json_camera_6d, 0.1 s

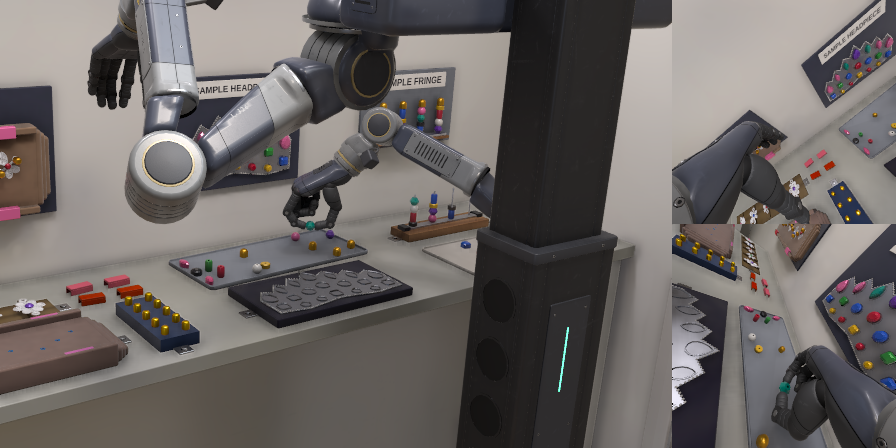R -50 13 1740, -11 94 31, -99 -9 -8, 5, tips 18 32 106, 18 60 108, 6 44 67, -10 40 60, -21 40 54. L -300 -174 1392, -5 95 31, 57 28 -77, 96, tips 15 12 123, 21 -106 124, 4 -106 125, -13 -107 122, -28 -104 102. Base. Camera 1434, 6 -95 -31
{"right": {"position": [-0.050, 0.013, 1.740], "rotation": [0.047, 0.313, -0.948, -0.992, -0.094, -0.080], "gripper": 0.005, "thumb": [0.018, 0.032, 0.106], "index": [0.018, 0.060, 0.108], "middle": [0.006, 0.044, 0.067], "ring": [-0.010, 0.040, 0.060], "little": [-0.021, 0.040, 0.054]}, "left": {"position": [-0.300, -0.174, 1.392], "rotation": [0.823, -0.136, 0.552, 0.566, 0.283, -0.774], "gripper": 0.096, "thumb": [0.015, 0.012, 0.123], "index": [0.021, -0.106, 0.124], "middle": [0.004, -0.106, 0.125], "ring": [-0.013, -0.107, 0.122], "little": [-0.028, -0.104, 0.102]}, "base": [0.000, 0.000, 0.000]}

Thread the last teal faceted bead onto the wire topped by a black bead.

{"right": {"position": [-0.005, -0.012, 1.768], "rotation": [-0.023, 0.303, -0.953, -0.994, -0.110, -0.011], "gripper": 0.000, "thumb": [0.018, 0.034, 0.105], "index": [0.019, 0.056, 0.106], "middle": [0.006, 0.045, 0.065], "ring": [-0.010, 0.041, 0.058], "little": [-0.021, 0.040, 0.053]}, "left": {"position": [-0.300, -0.174, 1.392], "rotation": [0.823, -0.134, 0.552, 0.566, 0.284, -0.774], "gripper": 0.096, "thumb": [0.015, 0.012, 0.123], "index": [0.021, -0.106, 0.124], "middle": [0.004, -0.106, 0.125], "ring": [-0.013, -0.107, 0.122], "little": [-0.028, -0.104, 0.102]}, "base": [0.000, 0.000, 0.000]}
